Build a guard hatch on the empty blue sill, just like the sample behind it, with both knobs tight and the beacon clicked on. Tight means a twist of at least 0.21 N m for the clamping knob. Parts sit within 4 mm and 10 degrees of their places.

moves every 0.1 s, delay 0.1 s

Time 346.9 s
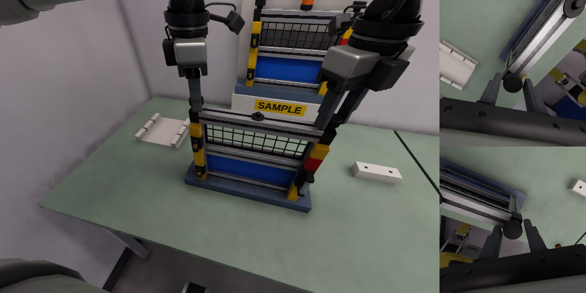C545 R552550314501600499589500545040e602496262 L486550331500600500526500403040e418504309 E515545

R500500500500443500500 L500500500500443500500
R500501500500443500500e503509503 L500500500500443500500
R500501500500443500500 L500500500500444500500
R500500500500443500500 L500500500500444500500e501488495
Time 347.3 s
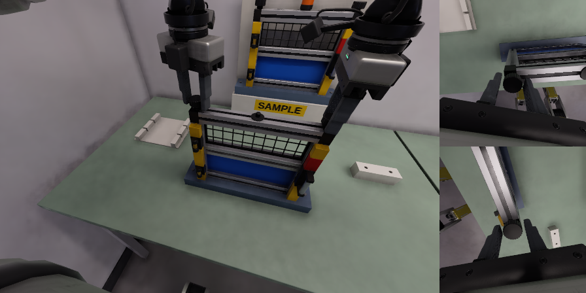C545 R552550314501600500514500599040e603501264 L486550331500600500594500465040e418500307 E515545

R500500500499443500500 L500500500500444500500
R500500500500447500500 L500499500500444500500
R500500500500467500500 L500500500500444500500
R500500500500488500500 L500500500500444500500
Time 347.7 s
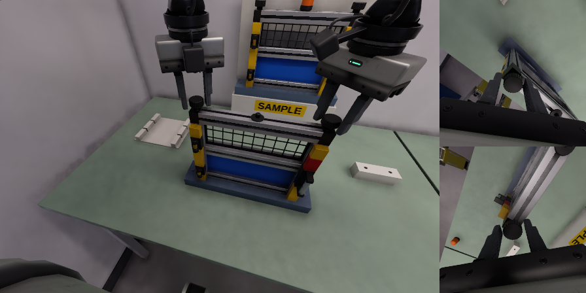C545 R552551314500600501440500580040e604505265 L486551331500600500589500546040e419496305 E515545

L500500500500444501500e504487493
L500500500500447500500
L500500500500467500500
L500500500500488500500
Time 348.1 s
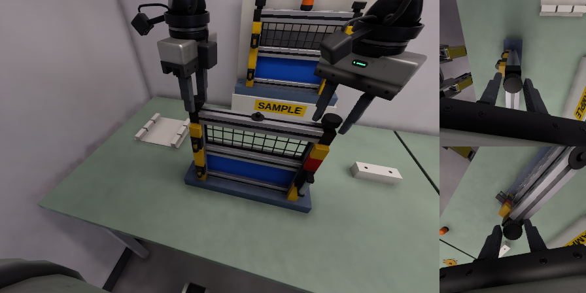C545 R552550314500600500436500577040e604505265 L486550331500600500531500595040e420491302 E515545

hold
hold
R500500500500500500460 L500500500500501500460
hold
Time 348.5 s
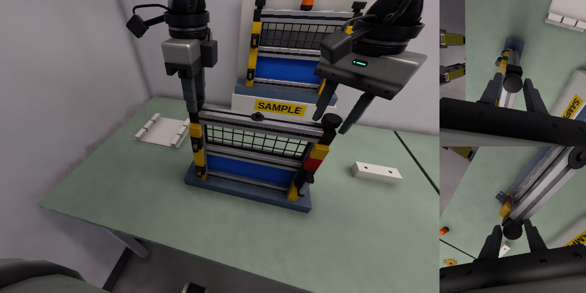C545 R552550314500600500437500577039e604505265 L486550331500600500527500596040e420491302 E515545

hold
hold
hold
hold
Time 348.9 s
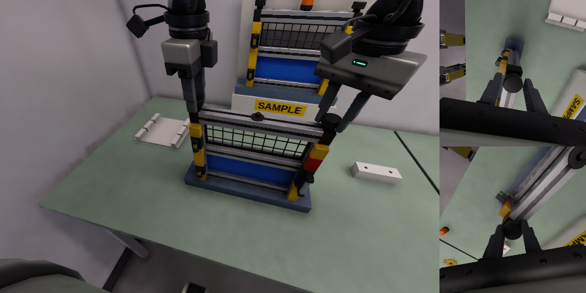C545 R552550314500600500437500577030e604505265 L486550331500600500527500596031e420491302 E515545

hold
hold
R500500500500504500500 L500500500500504500500
R500500500500524500500e499494498 L500500500500523500500
R500500500500545500500 L500500500500544500500
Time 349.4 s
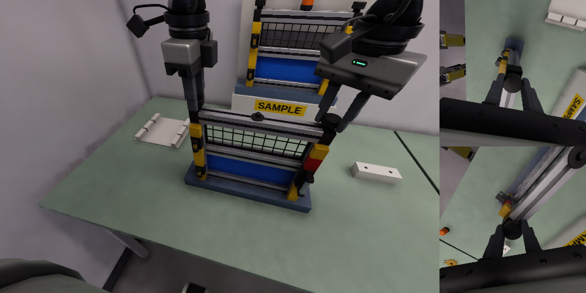C545 R552550314500600500442500581030e604504265 L486550331500600500533500594031e420492303 E515545

R500500500500555500500 L500500500500554500500
R500500500500556500500e497489496 L500500500500556500500
R500500500500557500500 L500500500500556500500
R500500500500557500500 L499500500500556500500e498508504
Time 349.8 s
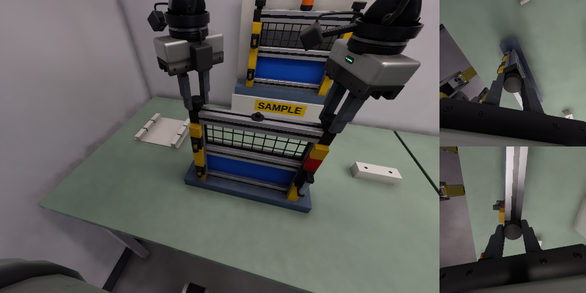C545 R552550314501600500508500600030e603501264 L486550331500600500586500551031e419496305 E515545

R500500500500557500500 L500500500500556500500
R500500500500557500500 L500500500500557500500
R500500500500557500500e496488495 L500500500500557500500
R500500500500557500500 L500500500500556500500
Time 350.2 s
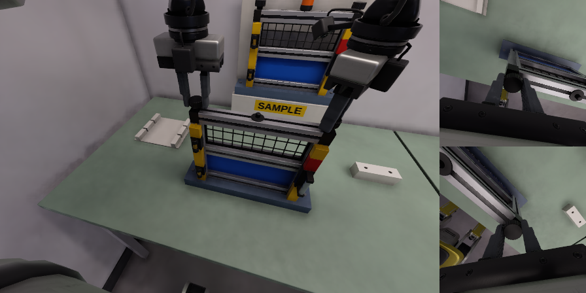C545 R552551314500600499586500551030e601496262 L486551331500600500592500460031e418501307 E515545

R500500500500557500500 L500500500500556500500e500507503
R500500500500557500500 L500500500500556500500
R500500500500557500500 L500500500500556500500
R500500500500557500500e493486494 L500500500500557500500e500507503
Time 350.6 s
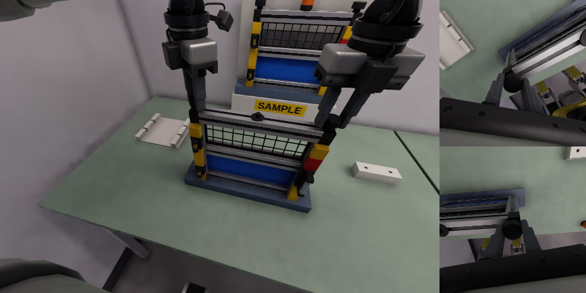C545 R552551314500600499595500469030e600491260 L486550331500600500532500405031e418505309 E515545

R500500500500557500500 L500500500500557500500
R500500500500557500500 L500500500500556500500
R500500500500557500500 L500500500500556500500
R500500500500557500500 L500500500500556500500e500505502
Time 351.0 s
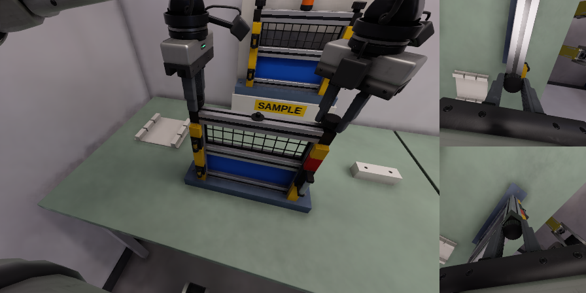C545 R552551314499600500539500408030e596486258 L486550331500600500451500413031e418508310 E515545

R500500500500557500500 L500500500500557500500
R500500500500553500500e487484494 L500500500500557500500
R500500500500534500500 L500500500500556500500
L500500499500556500500
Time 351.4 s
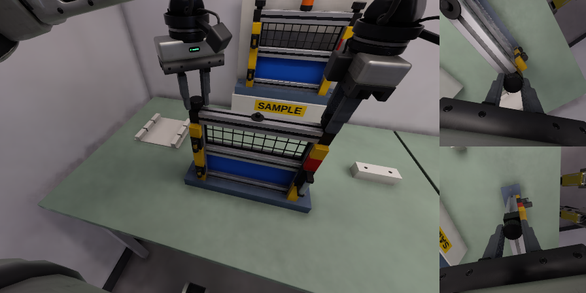C545 R552551314499600500462500407030e592480256 L486551331500600500402500479031e419511311 E515545

L500500500500556500500e501506502
R500500500500500500500 L500500500500553500500
L500500500500533500500
L500500500500512500500
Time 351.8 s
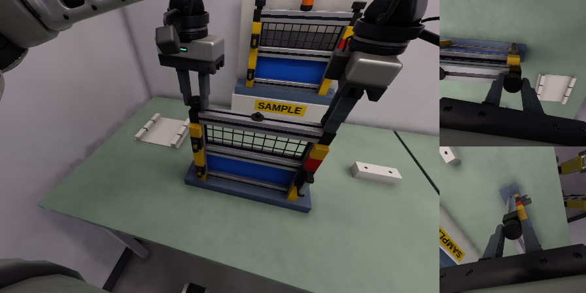C545 R552551314499600500458500409030e592480256 L486551331500600500415500553031e419513312 E515545

hold
hold
R500500500500500500510 L500500500500500500510
hold
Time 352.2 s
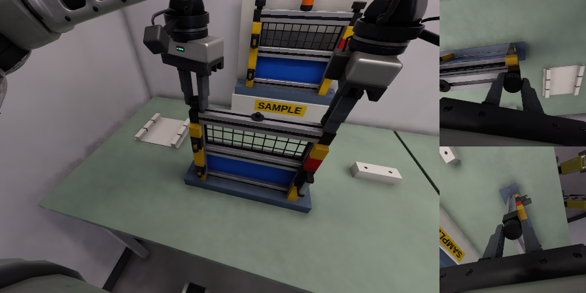C545 R552551314499600500458500409030e592480256 L486551331500600500418500557031e419513312 E515545

hold
hold
R500500500500496500500 L500500500500496500500
R500500500500476500500 L500500500500477500500
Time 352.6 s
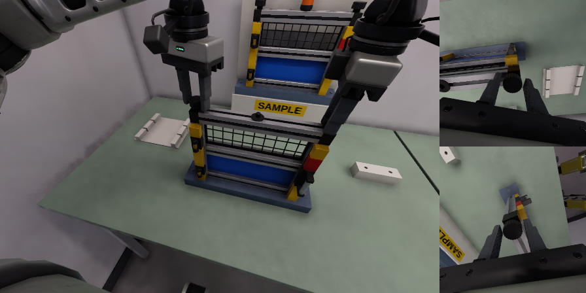C545 R552551314499600500460500408040e592480256 L486551331500600500417500555041e419513312 E515545

R500500500500455500500 L500500500500456500500e498492497
R500500500500445500500 L500500500500446500500
R500500500500443500500 L500500499500444500500
R500500500500443500500 L500500500500443500500
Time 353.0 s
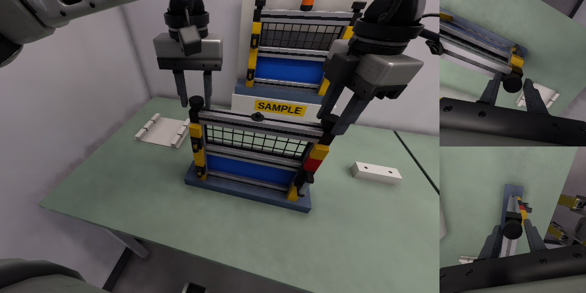C545 R552551314499600500533500406040e597486258 L486551331500600500401500485041e419511311 E515545

R500500500500443500500 L500500500500443500500e499492497
R500500500500443500500 L500500500500444500500
R500500500500443500500e505510504 L500500500500444500500
R500500500500444500500 L500500500500444500500
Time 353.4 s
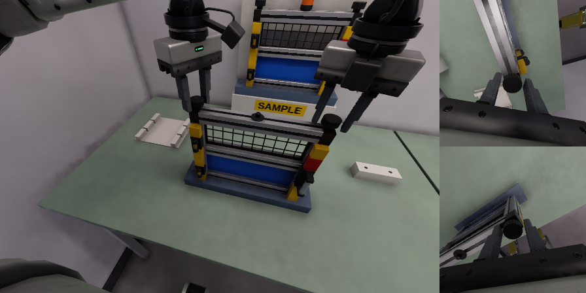C545 R552551314500600499593500463040e600491260 L486551331500600500445500416041e418508310 E515545

R500500500500443500500 L500499500500444500500
R500501500500443500500 L500500500500444500500e499491496
R500501500500443500500 L500500500500443500500
R500500500500443500500e504509503 L500500500500443500500
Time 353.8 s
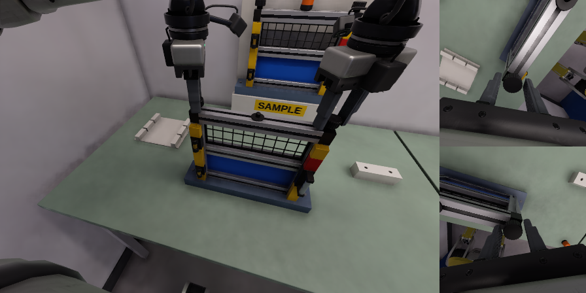C545 R552551314501600499589500545040e602497262 L486550331500600500526500403041e418504309 E515545

R500500500500443500500 L500500500500444500500
R500500500500443500500 L500500500500444500500
R500500500500443500500e503509503 L500500500501444500500e500490495
R500500500500443500500 L500500500500444500500
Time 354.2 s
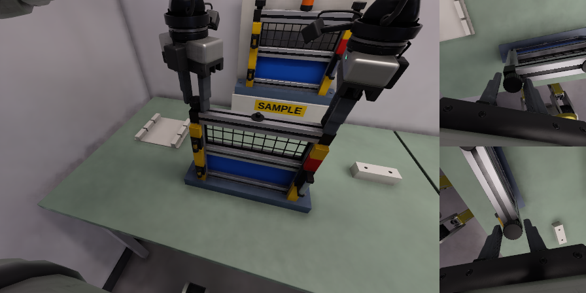C545 R552551314501600500535500594040e603500264 L486551331500600500584500446041e418502308 E515545

R500500500500443500500 L500499500500444500500
R500500500500443500500e502508503 L500500500500444500500
R500500500500447500500 L500500500500444500500
R500500500500467500500 L500500500500444500500e502488494
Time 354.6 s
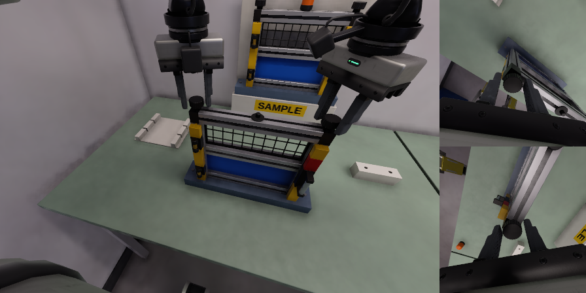C545 R552551314500600501445500584040e604505265 L486551331500600500593500536041e419497305 E515545

R500500500500488500500 L500500500500443500500
L500500500500443500500
L500500500500448500500
L500500500500467500500
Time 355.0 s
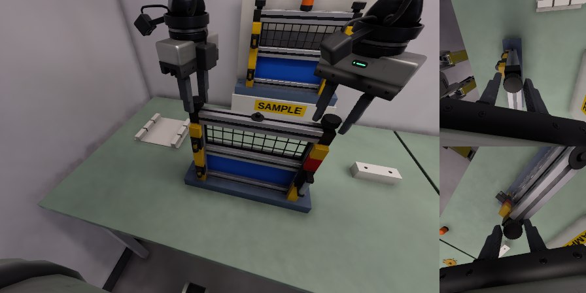C545 R552551314500600501436500577040e604505265 L486551331500600500537500593041e420493303 E515545

hold
hold
hold
R500500500500500500460 L500500500500500500460
hold
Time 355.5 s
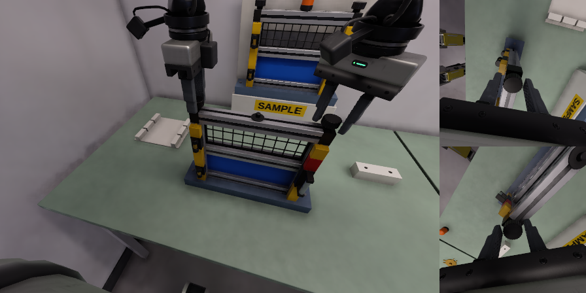C545 R552551314500600501437500577040e604505265 L486551331500600500527500596041e420492303 E515545

hold
hold
R500500500500513500500 L500500500500513500500
R500501500500535500500 L500500500500535500500e499504502
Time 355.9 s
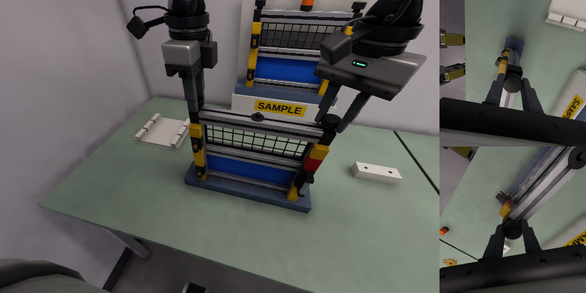C545 R552551314500600501438500579030e604505265 L486551331500600500529500596030e420493303 E515545

R500501500500551500500 L499500500500551500500
R500501500500556500500e497489496 L500500500500556500500
R500501500500557500500 L500500500500556501500
R500501500500557500500 L500500500500556500500
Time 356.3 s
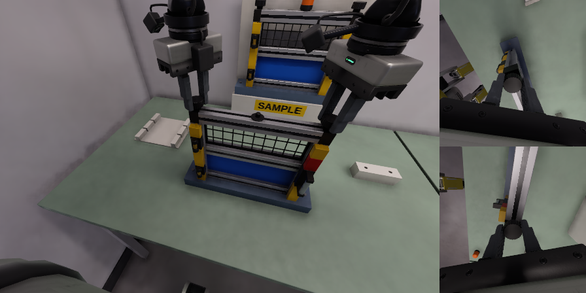C545 R552550314501600500507500600030e603501264 L486550331500600500586500551030e419496305 E515545

R500501500500557500500 L499500500500556500500
R500501500500557500500e497489496 L500500500500556500500e499507504
R500501500500558500500 L500500500500556500500
R500501500500557500500 L500500500500557500500
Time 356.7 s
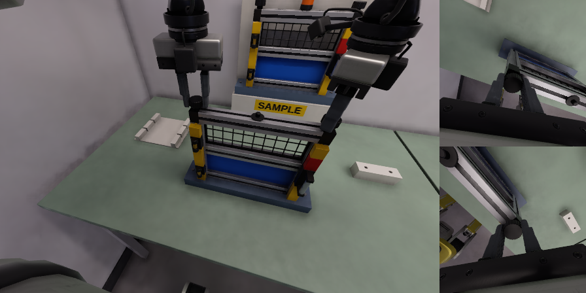C545 R552551314501600500573500568030e602498263 L486551331500600500598500481030e418500307 E515545

R500501500500557500500e496489495 L500500500500557500500
R500501500500557500500 L500500500500556500500
R500501500500557500500 L500500500500556500500e500507503
R500501500500557500500 L500500500500556500500
